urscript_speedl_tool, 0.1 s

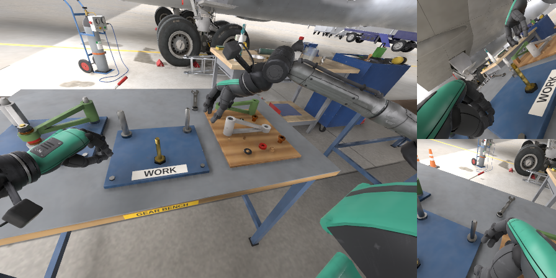R 34 246 416, -39 91 -13, -29 1 96, 40, tips 15 19 124, 24 74 125, 6 74 125, -10 40 66, -22 39 59. L -233 316 284, 23 80 55, -31 60 -74, 0, tips 15 -41 123, 21 -51 125, 4 -50 125, -12 -51 122, -27 -53 110. Base. Head -31 30. Camera 372, 7 64 77, 99 -11 0

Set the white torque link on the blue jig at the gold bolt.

speedl(in_tool([-0.198, 0.061, -0.061, -0.05, -0.54, 0.01]), a=5) # right
rq_move(150) # right
set_thumb([0.000, 0.000, 0.000]) # right
set_index([0.000, 0.000, 0.000]) # right
set_middle([0.000, 0.000, 0.000]) # right
set_ring([0.000, 0.000, 0.000]) # right
set_little([0.000, 0.000, 0.000]) # right
speedl(in_tool([0.000, 0.000, 0.000, 0.00, 0.00, 0.00]), a=5) # left
rq_move(255) # left
set_thumb([0.000, 0.000, 0.000]) # left
set_index([0.000, 0.000, 0.000]) # left
set_middle([0.000, 0.000, 0.000]) # left
set_ring([0.000, 0.000, 0.000]) # left
set_little([0.000, 0.000, 0.000]) # left
set_base([0.000, 0.000, 0.00])
set_head([0.00, 0.00])
